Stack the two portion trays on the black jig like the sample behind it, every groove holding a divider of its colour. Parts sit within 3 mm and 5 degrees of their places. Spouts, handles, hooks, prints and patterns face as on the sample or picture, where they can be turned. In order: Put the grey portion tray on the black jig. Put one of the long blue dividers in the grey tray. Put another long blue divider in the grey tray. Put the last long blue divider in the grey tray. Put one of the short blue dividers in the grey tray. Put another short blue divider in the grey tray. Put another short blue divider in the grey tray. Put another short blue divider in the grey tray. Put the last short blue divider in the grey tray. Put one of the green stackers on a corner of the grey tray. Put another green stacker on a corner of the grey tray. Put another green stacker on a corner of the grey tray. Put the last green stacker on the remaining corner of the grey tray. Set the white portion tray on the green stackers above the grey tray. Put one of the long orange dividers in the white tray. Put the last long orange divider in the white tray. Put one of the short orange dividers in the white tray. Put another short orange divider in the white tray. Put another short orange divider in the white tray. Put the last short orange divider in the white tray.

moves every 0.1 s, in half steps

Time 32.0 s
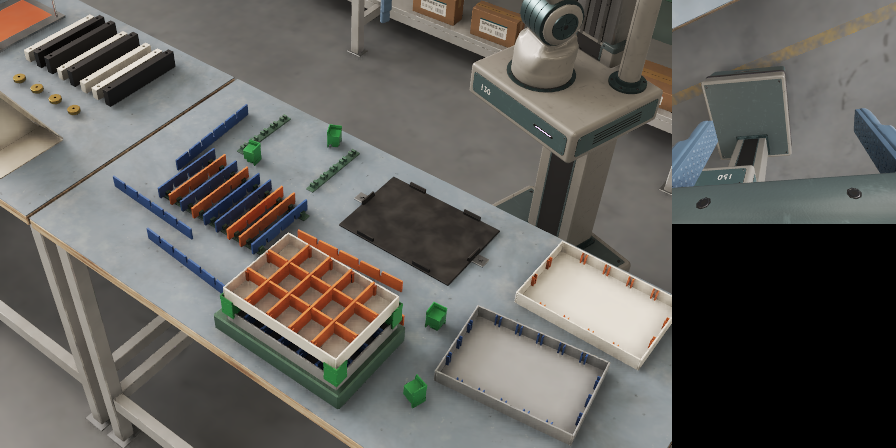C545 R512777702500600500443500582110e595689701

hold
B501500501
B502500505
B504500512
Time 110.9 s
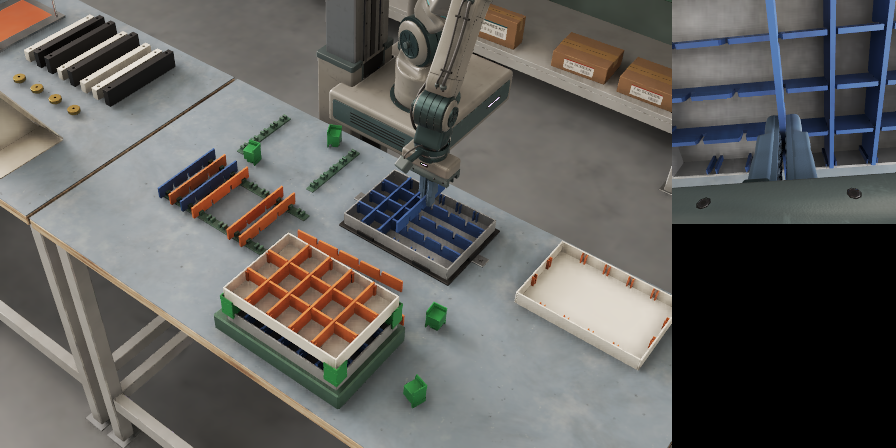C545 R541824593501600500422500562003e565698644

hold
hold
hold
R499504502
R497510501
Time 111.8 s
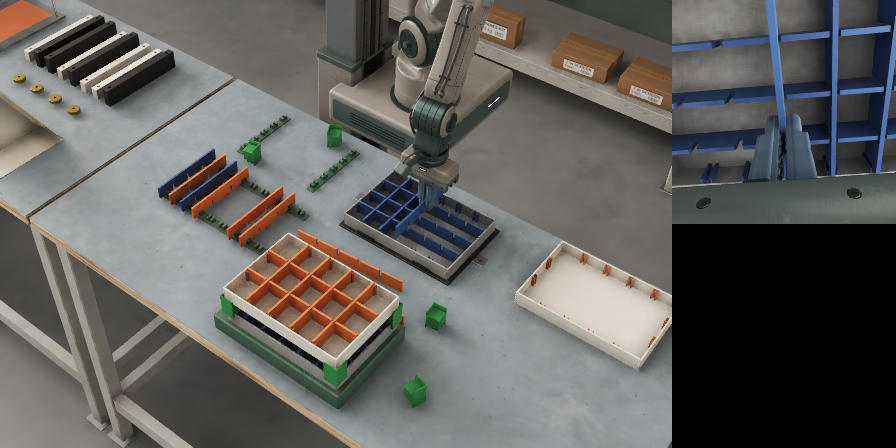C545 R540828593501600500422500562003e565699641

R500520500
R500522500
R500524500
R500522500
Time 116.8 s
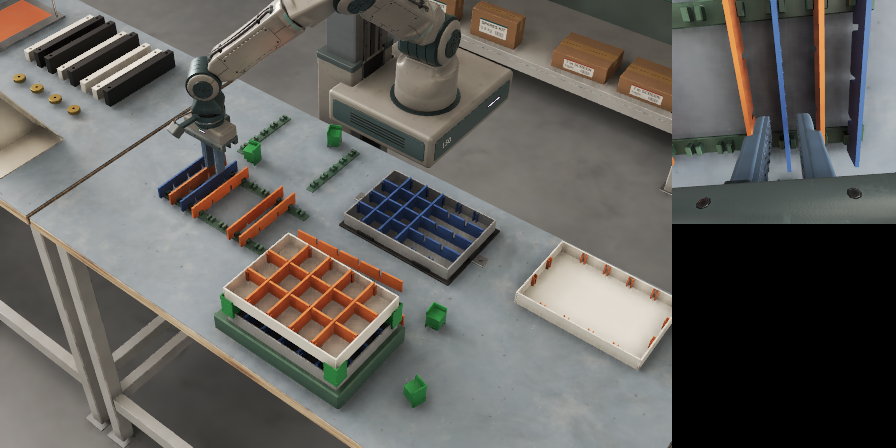C545 R428826622500600500422500562020e500718629

R501514498499500497500
R501524498
R500532500499500497500
R503536499498500499500
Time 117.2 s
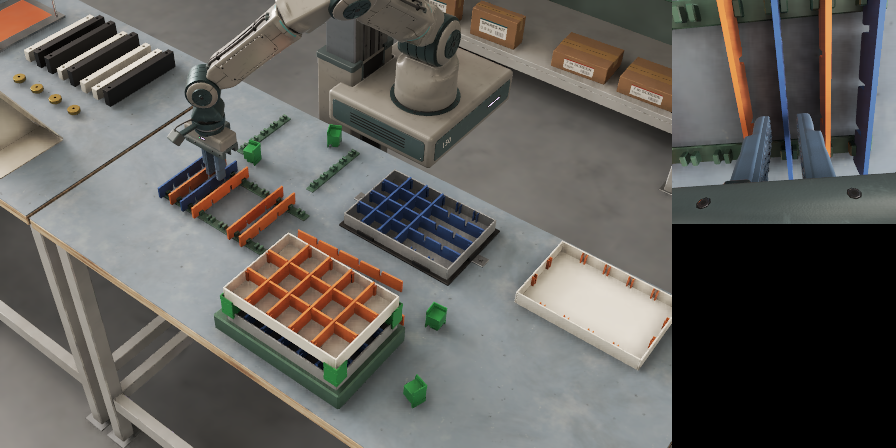C545 R428832621502600499422502562020e498720628

R500534500
R500528500
R500520500
hold
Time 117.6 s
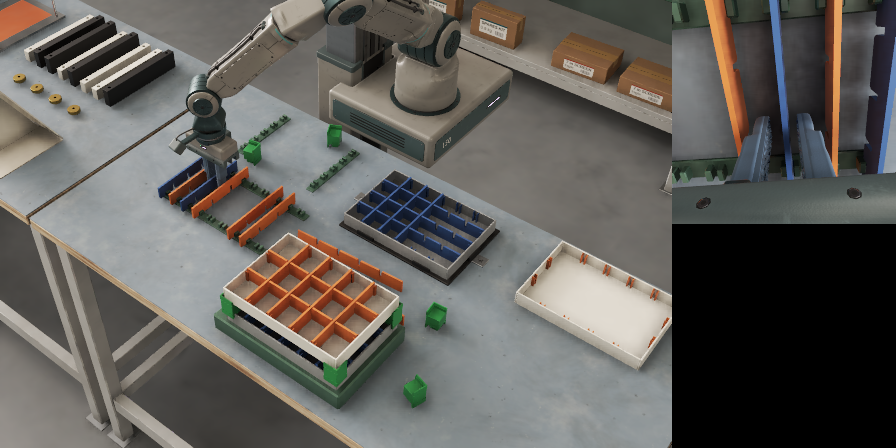C545 R428837621502600499422503562020e496723628

hold
hold
R500500500500500500480
hold
hold
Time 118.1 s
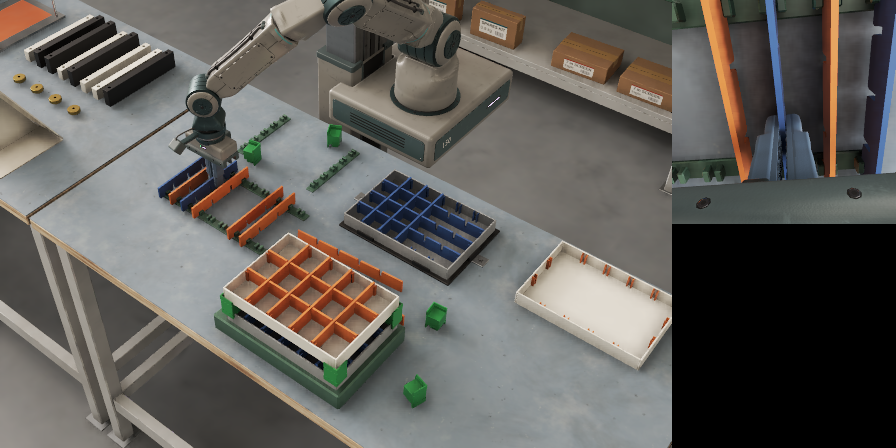C545 R428837622502600499422502562003e495723628

hold
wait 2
R503492499
R503484499
R501476498
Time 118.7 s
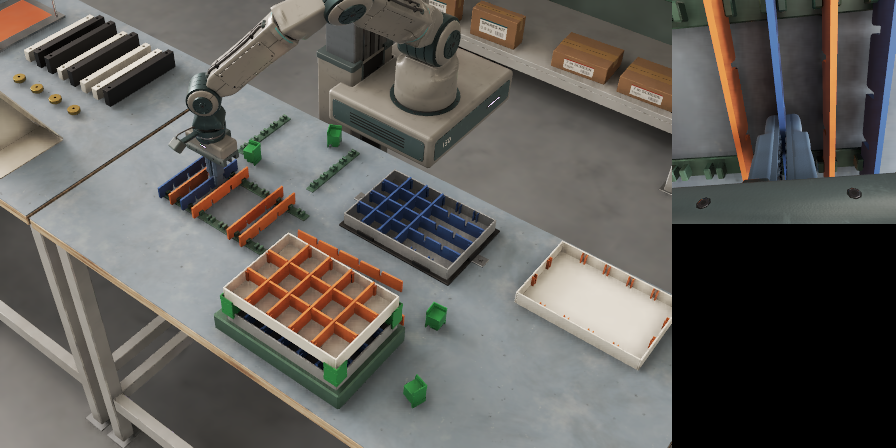C545 R428836622502600499422502562003e496722628

R501470498
R505454498
R510444498
R529450492
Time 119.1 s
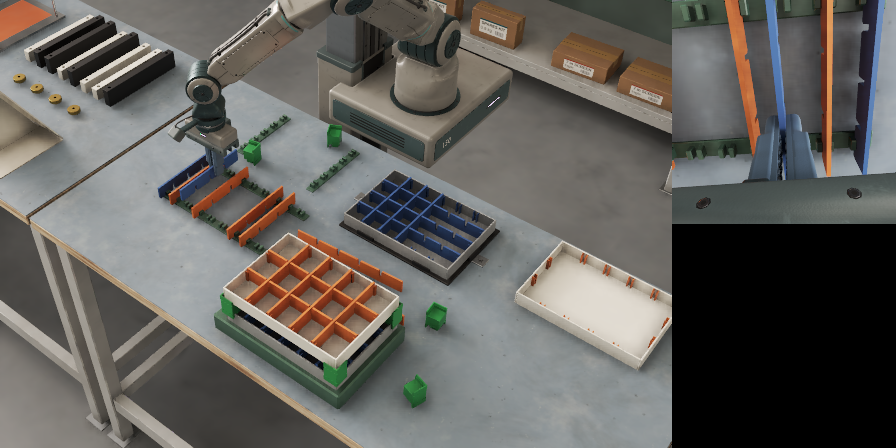C545 R429827621502600498422502562003e500718630

R550466485
R576482474
R594490470e572466496
R604496468
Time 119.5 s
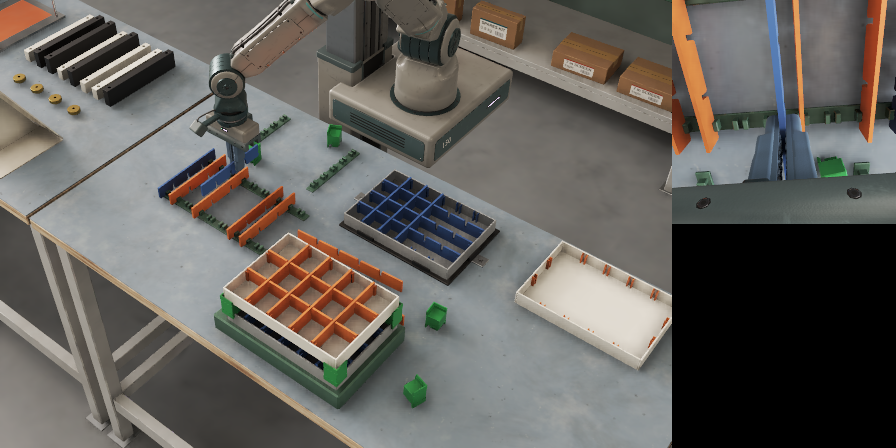C545 R441822618502600499422502562003e512710631

R607496467
R607496467
R607496467
R607496467
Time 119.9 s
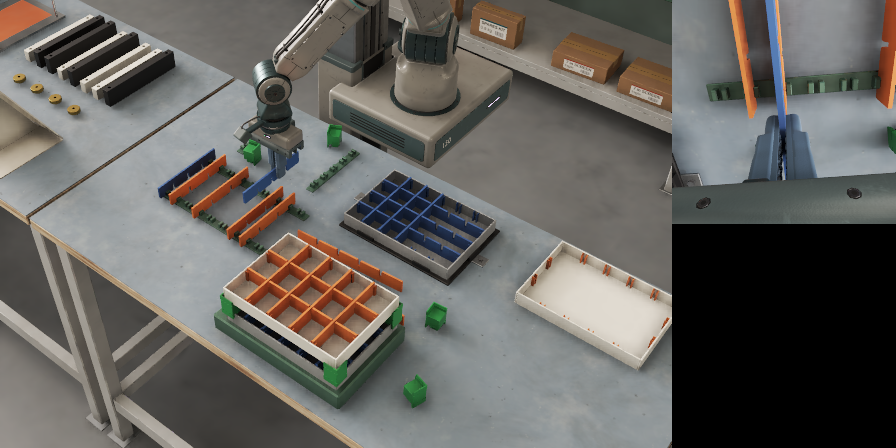C545 R466821611502600499422502562003e527704633

R605496467
R605496467502500501500
R608494466
R608494466
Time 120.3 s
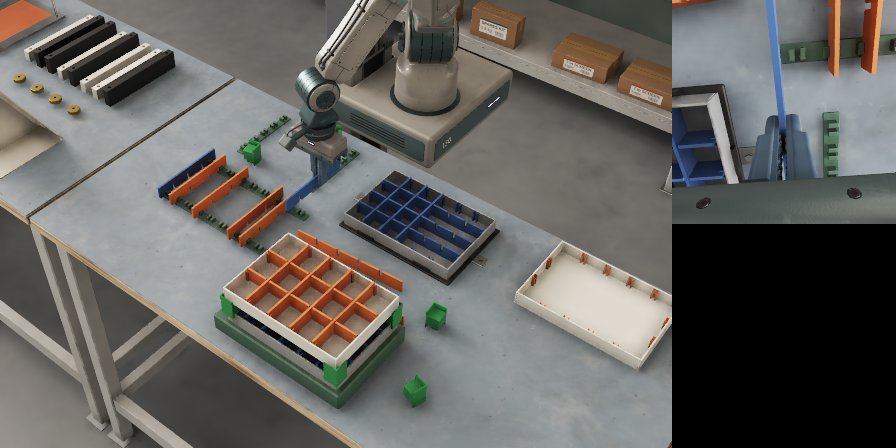C545 R488820604501600500422501562003e540699637

R607496467
R605496467
R605496467
R607496467e553494516
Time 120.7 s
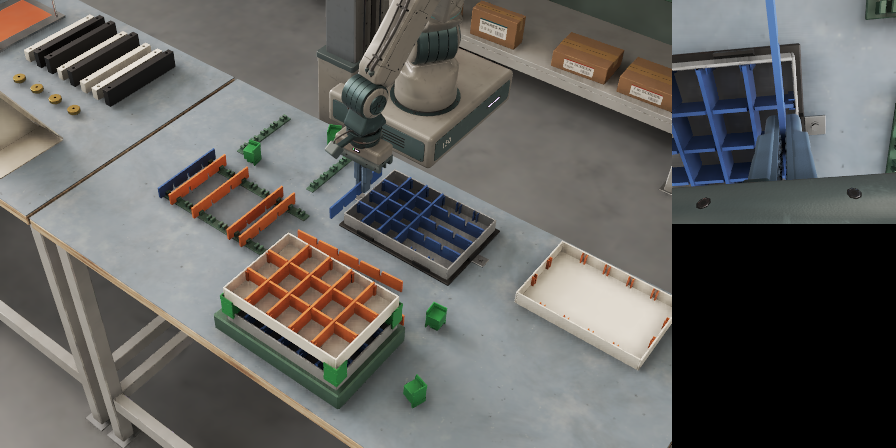C545 R510819598501600500422500562003e551697642

R607496467e553498514
R608496466
R605496467
R600496468
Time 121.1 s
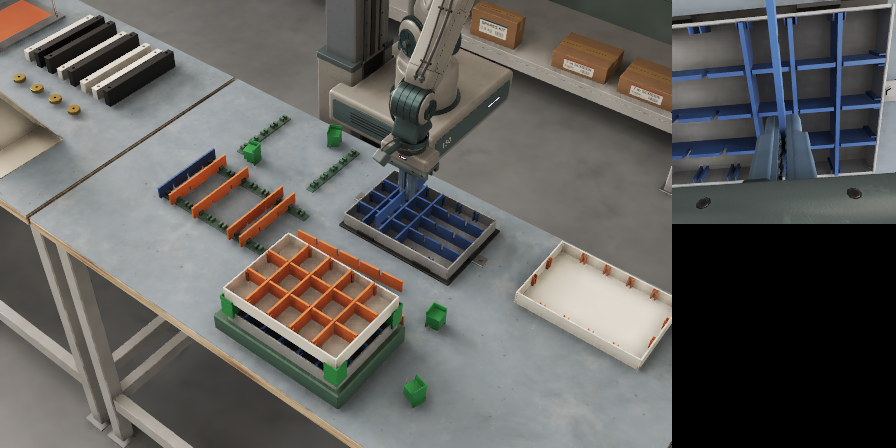C545 R533819591501600500422500562003e562696645

R589498472
R569510479
R546524485
R522528491500500500500
